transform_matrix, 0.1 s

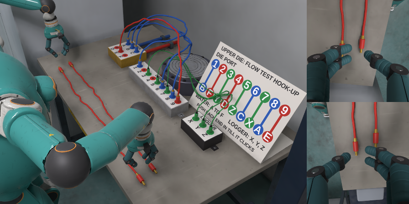R 333 -380 962, 4 12 -99, 100 -2 3, 26, tips 0 -22 145, 12 21 147, -12 20 147. L 337 408 964, 3 -8 -100, -100 -4 -3, 22, tips 0 20 145, 12 -19 146, -12 -19 147. Base. Camera -18 -1030 1830, 40 65 -64, 85 -53 0
right matrix: 0.013 0.999 0.036 0.333 0.992 -0.017 0.124 -0.380 0.124 0.034 -0.992 0.962; gripper: 0.026; thumb: 0.000 -0.022 0.145; index: 0.012 0.021 0.147; middle: -0.012 0.020 0.147
left matrix: 0.041 -0.999 0.031 0.337 -0.996 -0.044 -0.084 0.408 0.085 -0.027 -0.996 0.964; gripper: 0.022; thumb: 0.000 0.020 0.145; index: 0.012 -0.019 0.146; middle: -0.012 -0.019 0.147
base: 0.000 0.000 0.000

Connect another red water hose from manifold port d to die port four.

right matrix: -0.018 1.000 0.014 0.327 1.000 0.018 0.020 -0.387 0.019 0.015 -1.000 0.959; index: 0.012 0.022 0.146
left matrix: -0.001 -1.000 0.007 0.329 -1.000 0.001 -0.005 0.409 0.005 -0.007 -1.000 0.961; thumb: 0.000 0.021 0.145; index: 0.012 -0.020 0.147; middle: -0.012 -0.020 0.146
